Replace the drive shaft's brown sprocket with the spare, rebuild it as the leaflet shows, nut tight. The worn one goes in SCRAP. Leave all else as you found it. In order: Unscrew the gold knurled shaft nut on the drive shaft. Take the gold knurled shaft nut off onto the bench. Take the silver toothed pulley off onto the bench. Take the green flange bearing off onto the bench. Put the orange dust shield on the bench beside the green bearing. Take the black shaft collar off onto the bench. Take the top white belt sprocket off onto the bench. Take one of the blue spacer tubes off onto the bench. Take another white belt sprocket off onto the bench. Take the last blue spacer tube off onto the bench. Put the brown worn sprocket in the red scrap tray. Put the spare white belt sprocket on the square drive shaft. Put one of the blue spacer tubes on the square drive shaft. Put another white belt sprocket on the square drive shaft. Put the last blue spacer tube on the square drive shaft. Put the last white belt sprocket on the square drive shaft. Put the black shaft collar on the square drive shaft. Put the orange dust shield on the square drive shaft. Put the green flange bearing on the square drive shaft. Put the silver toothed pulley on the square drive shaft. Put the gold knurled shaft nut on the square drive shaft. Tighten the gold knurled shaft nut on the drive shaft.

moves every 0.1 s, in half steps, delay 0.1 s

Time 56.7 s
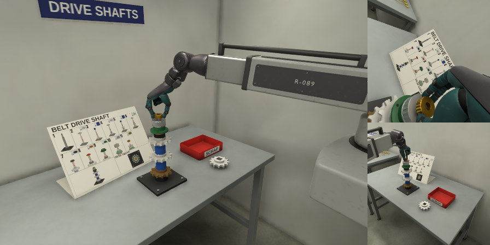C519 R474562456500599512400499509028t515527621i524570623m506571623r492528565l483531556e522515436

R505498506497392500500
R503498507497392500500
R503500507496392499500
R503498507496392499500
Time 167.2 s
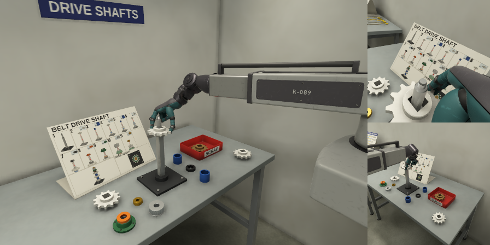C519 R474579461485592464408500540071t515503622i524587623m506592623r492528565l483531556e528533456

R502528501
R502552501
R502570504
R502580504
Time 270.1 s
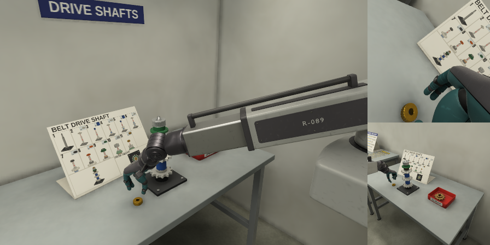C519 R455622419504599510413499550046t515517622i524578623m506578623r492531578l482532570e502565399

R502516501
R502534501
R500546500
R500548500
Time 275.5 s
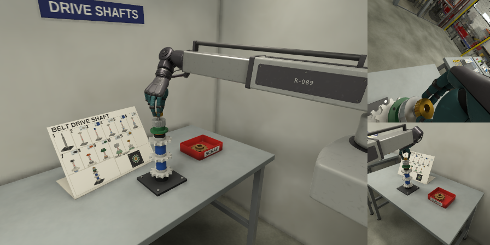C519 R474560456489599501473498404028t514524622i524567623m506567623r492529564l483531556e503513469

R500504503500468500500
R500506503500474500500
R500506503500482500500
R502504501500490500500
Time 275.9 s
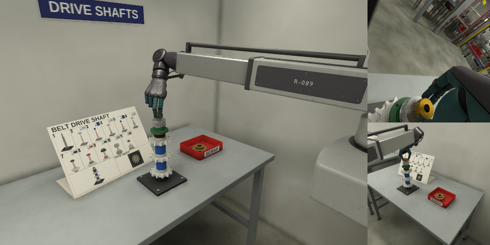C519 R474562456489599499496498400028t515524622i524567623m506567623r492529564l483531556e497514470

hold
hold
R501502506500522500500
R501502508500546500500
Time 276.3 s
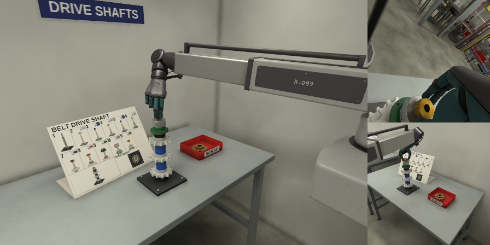C519 R474562456489599498500498400028t515524622i523566623m506567623r492529564l483531556e496514470

R501502506500574500500
R502504504500596500500
R503504502502608501500
R502504501502610501500
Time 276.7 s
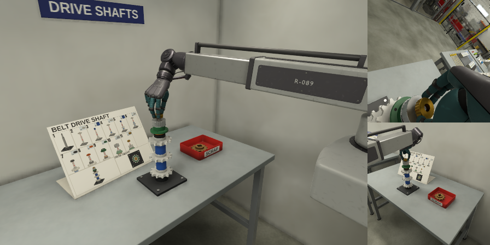C519 R474562456490599504453499412027t514525622i524567623m506568623r492529564l483531556e508514466

R500504503502610501500
R500504503502608501500
R503504502502608501500
R503504502502610501500
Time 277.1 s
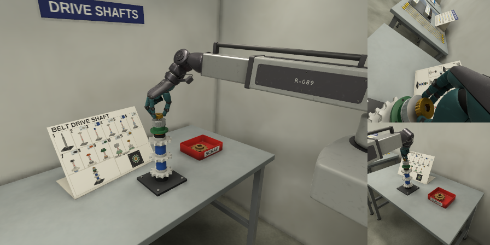C519 R473562456496599510404499472027t513525622i524567623m506568623r492529564l483531556e521514449

R502504501503610502500
R500504503504608501500t503520493i498485496m500485494
R500504503503608500500
R500502503503608500500
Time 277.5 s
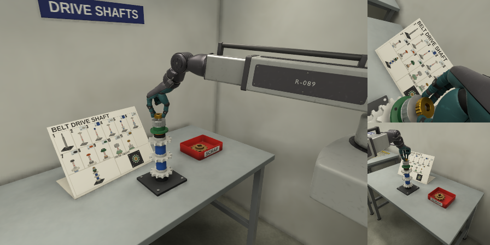C519 R473562456504599510412499548027t514526622i524568623m506569623r492529564l483531556e519515430

R500502503503610500500
R500502503503610500500
R500502503501608498500
R500502503501608498500
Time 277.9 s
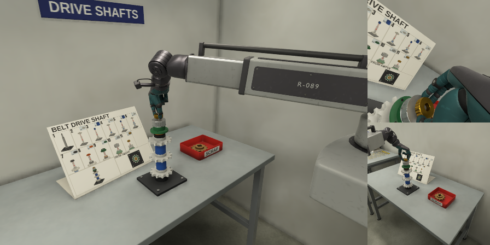C519 R473562456510599504473499596027t514526622i524568623m506569623r492529564l483531556e502515420

R500502503501610498500
R500502503501606498500
R499502502501586498500
R500502500500562500500
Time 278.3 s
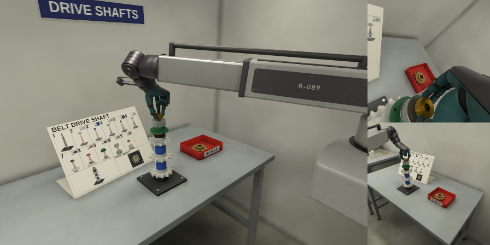C519 R473562456511599496549499587027t514526622i524568623m506569623r492529564l483531556e481515425

R500500500500534500500t504521493m500486495
hold
hold
R500502500t503516495i498489498m499489497
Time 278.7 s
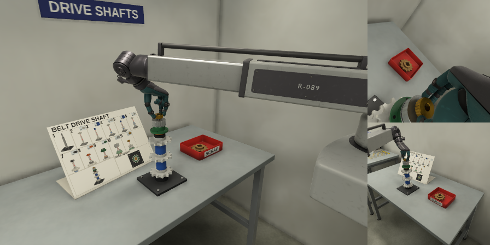C519 R473562457509599493572498570027t514526622i524568623m507569623r492529564l483531556e475515430

Rt501505499i499496500m499496499r500500499
R500502500500498500500t499500500i499500500m500501500r500500499l500500499
R500502500t500499500i500500499r499500500l499500500
R500502500499498502500t500499500r499500500l500500501
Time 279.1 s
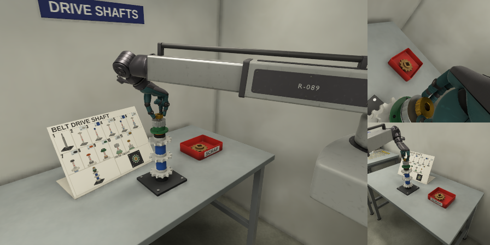C519 R473562456510599493571498570030t514525622i525569624m506571623r492529564l483531556e474515430

R502502501499496502500t500498500i500500499m500500499r500500501l500500501
R502502501500480500500t500496500i500501500m500502499r501500500
R500500500500458500500t500495500i499504500m500504499r500500503l500500502
R501500498499430502500i499505500m500504500l500499506
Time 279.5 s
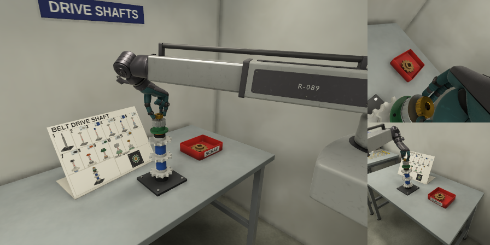C519 R473563456510599494566498575033t514523622i525571623m507572623r492529565l483531556e476515428

R503500500499406502500t501498500i499503500r499501510l500500510
R504500498499396502500m499500500l500500506
R503498500502394501500l500502508
R504498501500392503500m500499500r500501503
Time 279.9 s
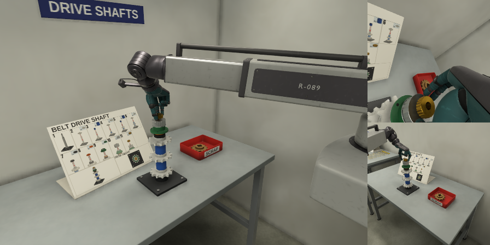C519 R473563456512599500510499600041t514520622i524575623m507576623r492530573l482531564e491515421

R504500501499392502500r500501502l500501502
R506500502499392502500r500501502l500501502
R506500502498394503500
R505498503498394503500
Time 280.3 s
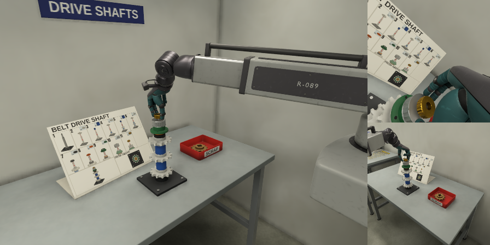C519 R473563455510599508436500577040t515520622i524575623m507575623r492531577l482532568e512515423

R505498506498394503500l500500501
R505500506498392503500l500500501
R503500507496392502500
R503498507496392502500l500500501
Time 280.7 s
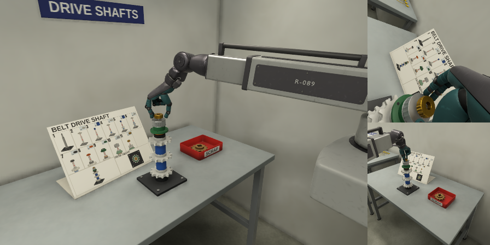C519 R474563456501599512400500509040t515520622i524575623m507575623r492531578l482532570e523515438

R503498507496392502500
R503500507494394501500
R501500508496394499500
R500498507496392499500
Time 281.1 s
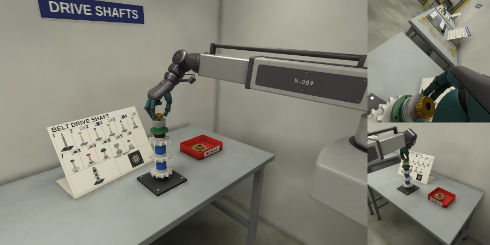C519 R474563456492599509424499435040t515520622i524575623m507575623r492531578l482532570e517515458

R500498507497396498500
R500498507497416498500
R499498504497440498500
R500498503498466499500
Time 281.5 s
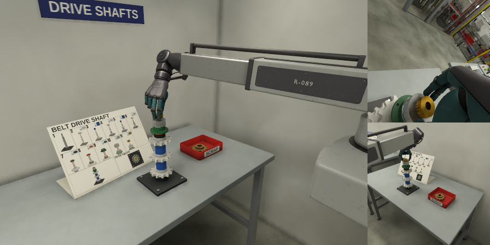C519 R474563457488599501485499401040t515520622i524575623m507575623r492531578l482532570e500515470

hold
hold
hold
hold
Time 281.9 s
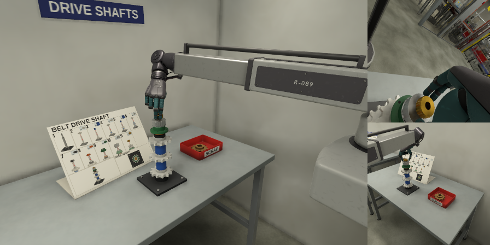C519 R473562457489599498500498400040t515520622i524575623m507575623r492531578l482532570e496515471

Rt500503500i500498500m500497500
Rt500505500i500496500m500495500
hold
Rt500504500i500496500m500498500
Rt500503500i500496500m500501500
Rt500503500i500501500
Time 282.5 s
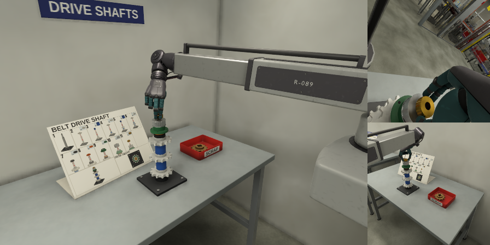C519 R473562457489599498500498400032t515525622i524572623m507573623r492531578l482532570e496515471

Rt501503499i500499500m500496499
Rt501512497i499494499m499492498r500499496l501499498
Rt502519493i499488498m499488496l501499496
Rt502520493m499488496r500499496l502499496
R502500501500512500500t502520493i498488498m500487496r500499496l502500496
R502498501500532500500r500499496l502500496
R503498500500558500500r500499496l501499496
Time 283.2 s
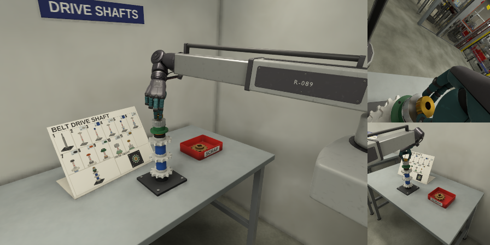C519 R474563457489599499497498400028t515527621i524570623m506571623r492530574l483531566e497515471

R503500500500584500500t502520493r500499496l501499496
R501500498502600501500r500499496l500499496
R501500498502606501500
R501500498502608501500r500499496l500500498
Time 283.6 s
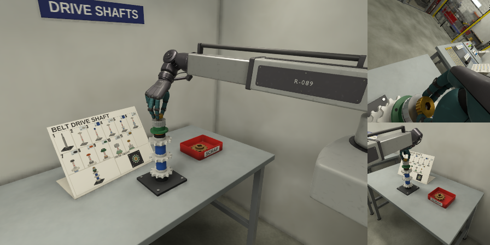C519 R474562456491599505444499417028t515527621i523570623m507571623r492529570l484530560e511515464

R501500498502608501500
R501500498503608502500i499489498r500500496l500501499
R500500500503608502500
R500500500503606502500
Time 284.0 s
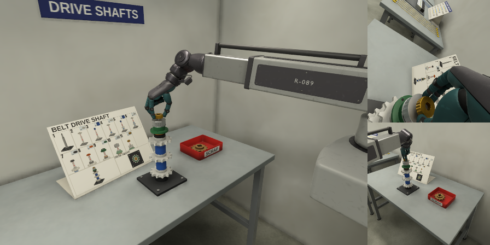C519 R474563456497599510402499482028t514527621i523570623m507571623r492528567l483530558e522515446

R500500500503606500500
R497500500503608500500r500501497l501500500
R497500500503608500500
R499500502503608500500
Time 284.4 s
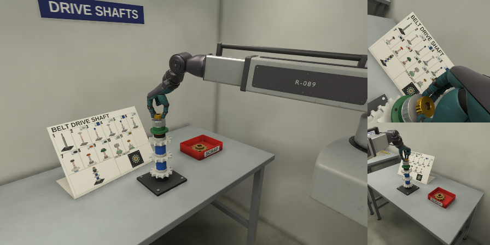C519 R473563456505599509418499557028t515527621i524570623m507571623r492528565l483531557e518515428

R498500503504608498500
R498500503502608497500
R498500503501608498500
R499500504501608498500
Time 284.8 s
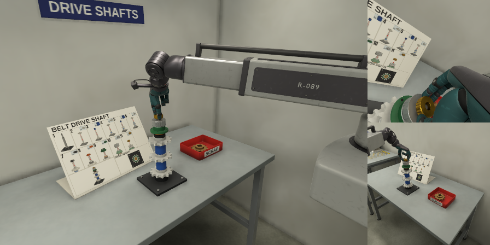C519 R473563456510599503483499599028t515527621i524570623m507571623r492529564l483531556e500515420

R499500504501608496500
R499498504500596497500
R500498503500574497500
R500498503500546497500
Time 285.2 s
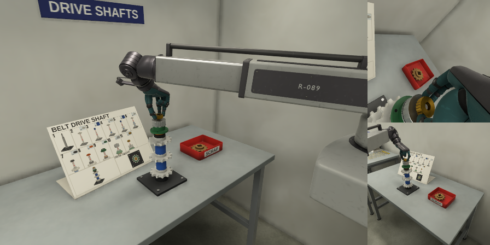C519 R473563456509599495556499583028t514527621i524570623m507571623r492529564l483531556e480515426

R500498503498522496500
R502498501498506499500
hold
hold
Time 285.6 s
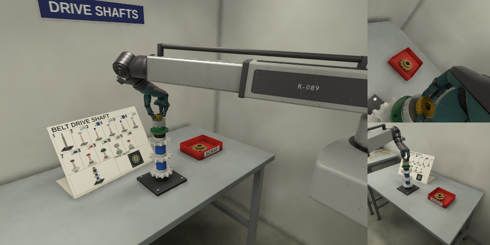C519 R473563456509599493572498569028t514527621i524570623m507571623r492529564l483531556e474515430

Rt502510497i499494499m500494498r500500499
R502498501500498500500t499500500i500499500m500501500r500500501
Rt500499500i500501500r499500500
Rr500500499
R502500501498498499500t500499500i500501500m500501500r500500499
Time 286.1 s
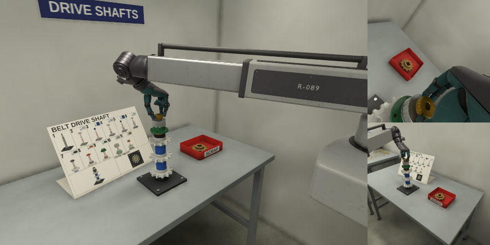C519 R473563456509599493571498570031t514525622i524571623m507572623r492529565l483531557e475515430

R502500501498494499500i500501500
R502500501500480500500t500496500i500504500m500504500
R500500500500460500500i500504500
R501500498500430500500m500502500r500500502l500500502
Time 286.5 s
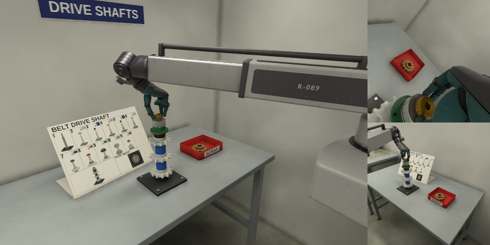C519 R473563456510599493566498575035t514524622i524573623m507574623r493529565l483531557e476515428

R503500500499406502500t500498500i499500500m500499500r499500503l500499505
R504498498499394502500r499501509l499501507
R503498500500392503500l500500508
R503500500500394503500r499501506l499501508
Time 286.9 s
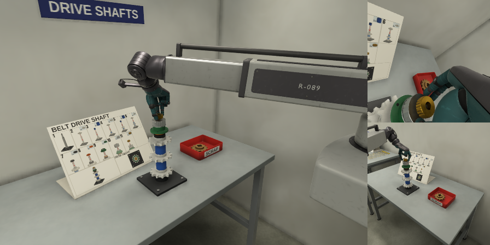C519 R473563456512599500510499600039t514521622i524575623m507575623r492529569l483530560e492515421

R504500501499394502500l500501503
R506498502499392502500r500501503l500501502
R506498502499392502500l500501502
R505500503498392503500r500501502
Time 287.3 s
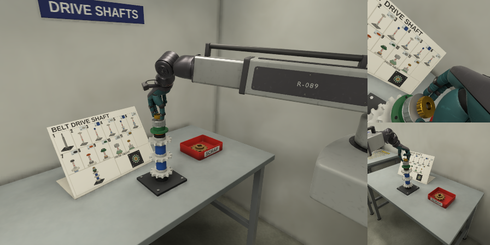C519 R473563455509599508436500577039t514521622i523575623m507575623r491530576l482531566e512515423

R504500505498394503500l500501504
R505498506498394503500
R505498506496392502500
R503500507496392502500l500500501
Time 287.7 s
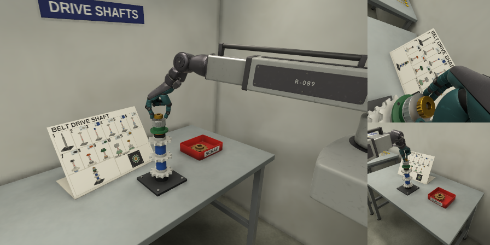C519 R474563456501599512400500509039t514521622i523575623m507575623r491531578l482532570e523515438

R500500507496392502500
R500498507494392501500
R501498508496392499500
R501498506496392499500
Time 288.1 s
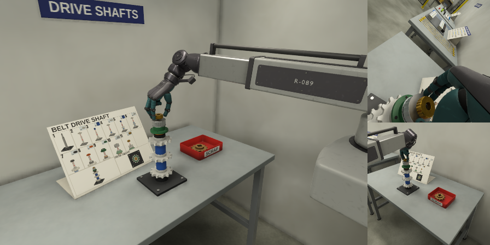C519 R474563456492599509424499436039t514521622i523575623m507575623r491531578l482532570e517515458

R501498506496396499500
R500498507497416498500
R499498504498440499500
R500500503498466499500
